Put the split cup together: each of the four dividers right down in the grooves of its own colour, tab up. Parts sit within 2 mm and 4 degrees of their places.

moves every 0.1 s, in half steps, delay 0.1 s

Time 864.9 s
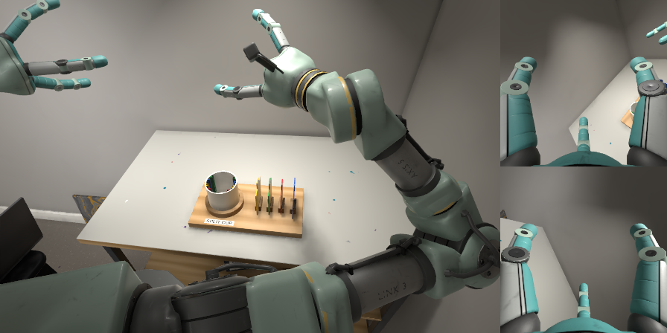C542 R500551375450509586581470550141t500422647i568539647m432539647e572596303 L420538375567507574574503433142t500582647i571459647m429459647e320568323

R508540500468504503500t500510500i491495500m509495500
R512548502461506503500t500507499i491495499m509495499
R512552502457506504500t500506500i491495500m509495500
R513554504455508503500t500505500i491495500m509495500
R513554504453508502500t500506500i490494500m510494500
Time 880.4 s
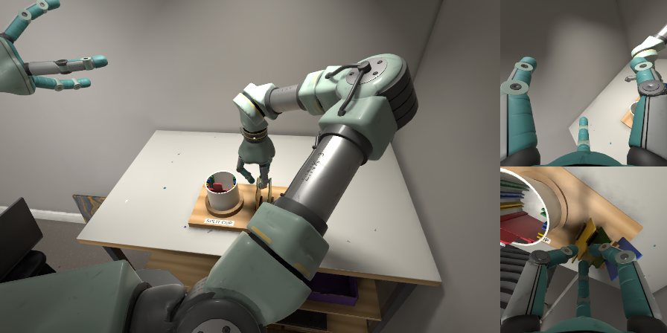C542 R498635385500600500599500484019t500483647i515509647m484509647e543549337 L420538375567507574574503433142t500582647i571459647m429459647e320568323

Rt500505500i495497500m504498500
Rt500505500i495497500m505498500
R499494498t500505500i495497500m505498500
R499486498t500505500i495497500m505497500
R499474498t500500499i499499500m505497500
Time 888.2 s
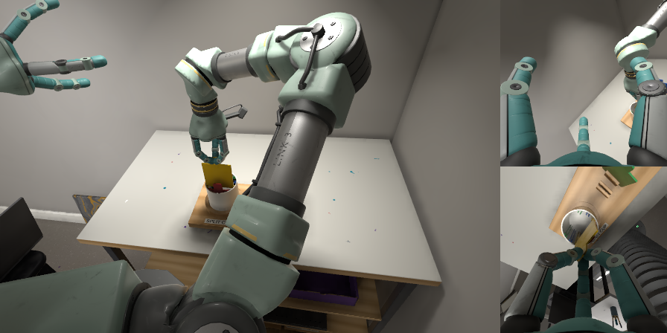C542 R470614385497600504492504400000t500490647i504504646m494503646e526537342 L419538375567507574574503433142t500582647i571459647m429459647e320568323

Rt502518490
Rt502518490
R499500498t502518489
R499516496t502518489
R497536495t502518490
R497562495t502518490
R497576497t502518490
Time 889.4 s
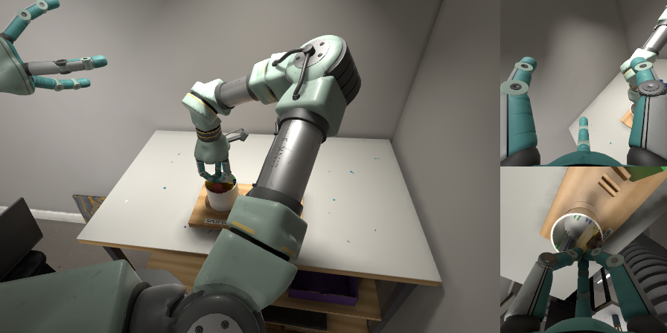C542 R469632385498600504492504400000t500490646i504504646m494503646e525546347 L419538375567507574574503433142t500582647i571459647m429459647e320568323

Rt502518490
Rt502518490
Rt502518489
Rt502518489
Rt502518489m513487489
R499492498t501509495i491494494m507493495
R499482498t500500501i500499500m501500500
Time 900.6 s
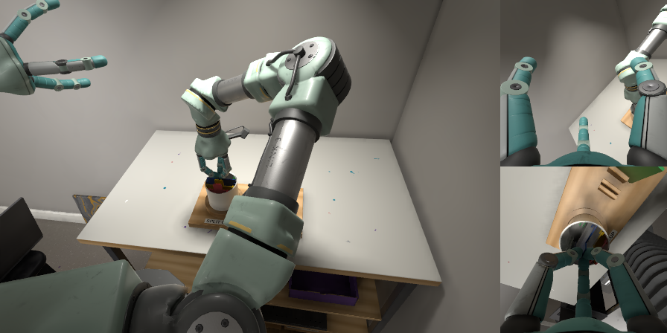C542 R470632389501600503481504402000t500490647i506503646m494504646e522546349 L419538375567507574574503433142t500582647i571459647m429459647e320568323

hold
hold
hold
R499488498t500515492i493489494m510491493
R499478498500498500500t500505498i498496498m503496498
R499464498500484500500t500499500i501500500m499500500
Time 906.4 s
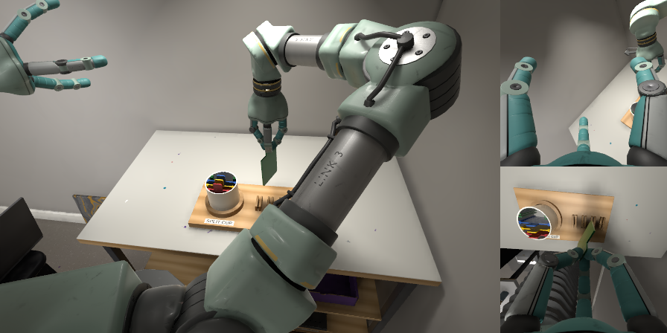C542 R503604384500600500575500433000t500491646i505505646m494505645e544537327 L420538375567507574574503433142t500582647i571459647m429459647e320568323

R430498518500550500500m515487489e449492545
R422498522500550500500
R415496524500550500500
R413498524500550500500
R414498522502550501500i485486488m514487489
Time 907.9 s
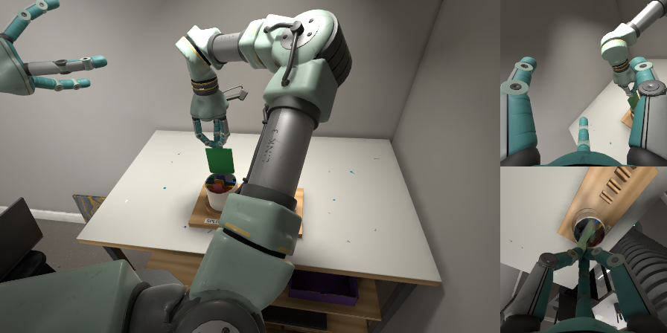C542 R471608394500600500484500401000t500491647i505504646m494504645e520537345 L419538375567507574574503433142t500582647i571459647m429459647e320568323

Ri486486488
R501502496
hold
R501498496
hold
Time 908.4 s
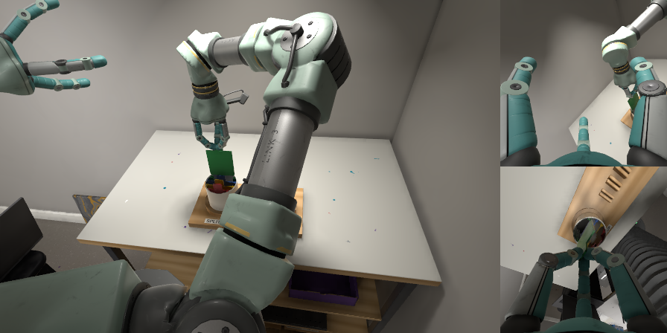C542 R471609394500600500483500401000t500491647i506504646m494504645e520537345 L419538375567507574574503433142t500582647i571459647m429459647e320568323

hold
R497502497504502499500t500518489i487486489m512486489
R497506495509504499500
R497508495
R499510496
R499512496
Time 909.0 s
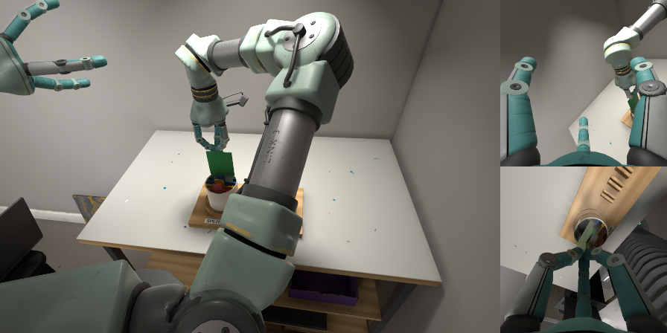C542 R471611394501600504481504402000t500491647i506504646m494504645e521537344 L419538375567507574574503433142t500582647i571459647m429459647e320568323

R499516498
R499514498
R501510498
hold
Rt500519489i488485489m511486490
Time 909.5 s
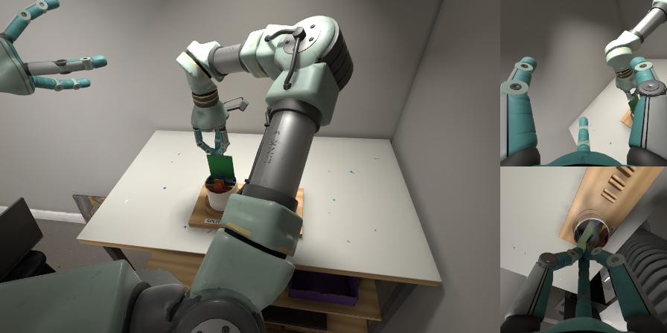C542 R471613394501600504481504402000t500491647i506504646m494504645e521538345 L419538375567507574574503433142t500582647i571459647m429459647e320568323

R499498498
R499498498
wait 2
R499516498
R499538496
R499568496
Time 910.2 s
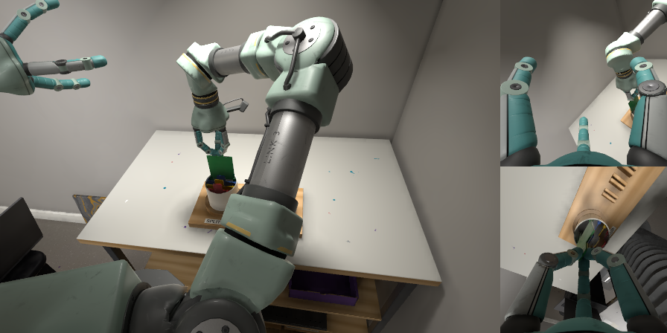C542 R470616394501600504481504402000t500491647i506504646m494504645e521539346 L419538375567507574574503433142t500582647i571459647m429459647e320568323

R501584498t500519488i489485490m510486491e502550528
R499584498e500552527
R499572498
R499548498
R501528496
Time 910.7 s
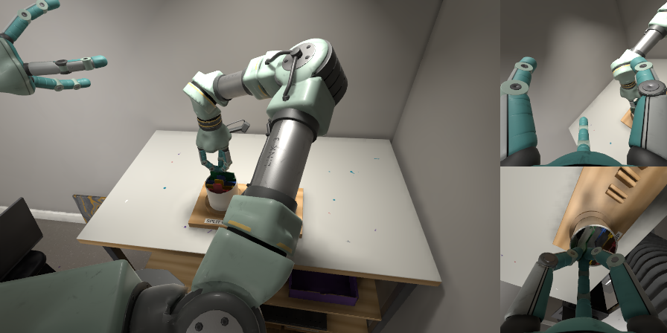C542 R470631394501600503481504402000t500491647i506504646m494504645e521548350 L419538375567507574574503433142t500582647i571459647m429459647e320568323

R499512496
hold
hold
hold
R501488498t500515491i492489493m507489493
R501476498t500505497i497496498m502496498
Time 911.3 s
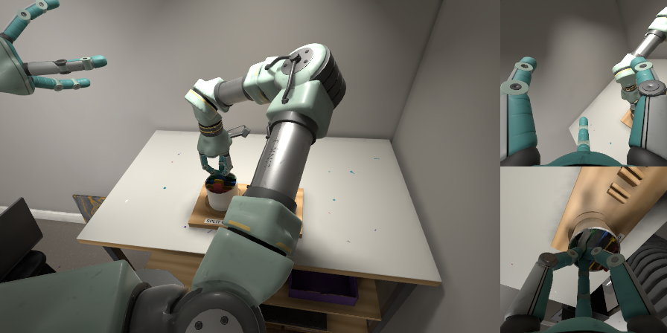C542 R470633394501600504481504402000t500490647i506504646m494504645e521549351 L419538375567507574574503433142t500582647i571459647m429459647e320568323

R501462498t500499500i501500500m499500500
R499450496504500501500t500498500i502501500m498501500
R500440492514500502500t500497500i503502500m497502500
R502432486528500504500t500497500i504502500m496502500
R503430478538500505500t500488499i513507500m488506500e543464457
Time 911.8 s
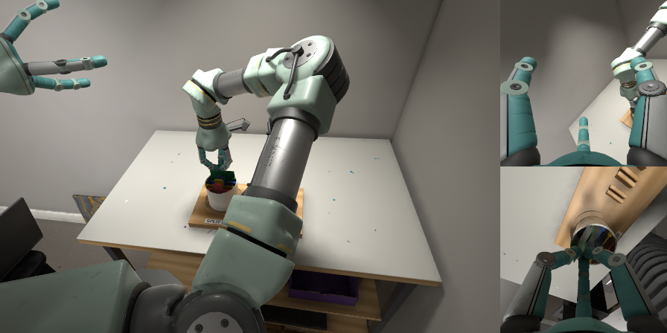C542 R470624394500600510481510402007t500486647i509505646m491506646e524543347 L419538375567507574574503433142t500582647i571459647m429459647e320568323

R505432470543500505500t500487500i514508501m487507501e548466452
R503436463543500505500t500490500
R503440461543500505500t500496500
R504446459543500505500i502501500
R504450459544500507500
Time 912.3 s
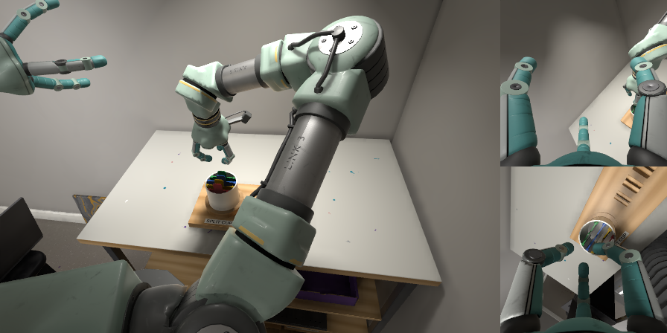C542 R471612389497593536480535408035t500474647i522513647m478512647e534536336 L420538375567507574574503433142t500582647i571459647m429459647e320568323

R504454459544500507500
R503460463544500507500
R503468470541500504500
R501476477536500505500
R498482485528500504500
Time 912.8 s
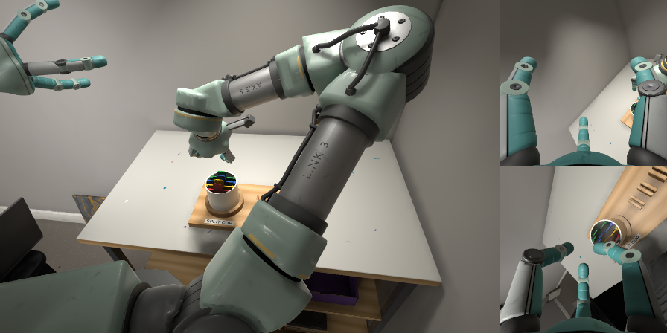C542 R472604383493578563478560423035t500474647i522513647m478513647e540533328 L420538375567507574574503433142t500582647i571459647m429459647e320568323

R499490491518500503500
hold
hold
hold
hold
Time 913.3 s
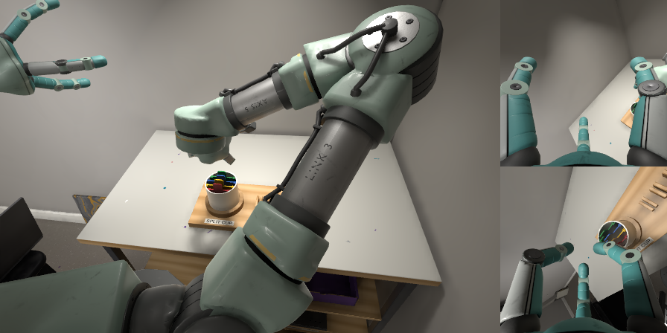C542 R472602382492571570477567430035t500474647i522513647m478513647e540533328 L419538375567507574574503433142t500582647i571459647m429459647e320568323

hold
hold
hold
hold
hold
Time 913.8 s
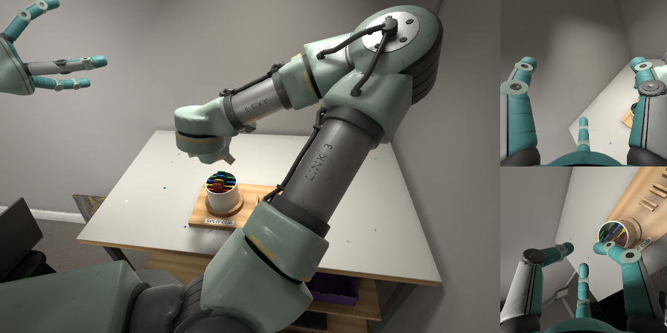C542 R472602382492571570477567430035t500474647i522513647m478513647e540533328 L419538375567507574574503433142t500582647i571459647m429459647e320568323

hold
hold
hold
hold
hold
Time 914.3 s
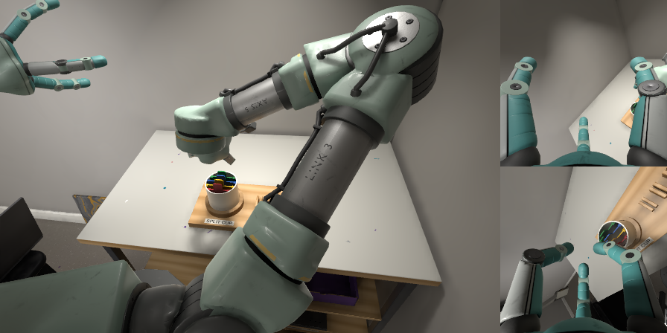C542 R472602382492571570477567430035t500474647i522513647m478513647e540533328 L419538375567507574574503433142t500582647i571459647m429459647e320568323

done
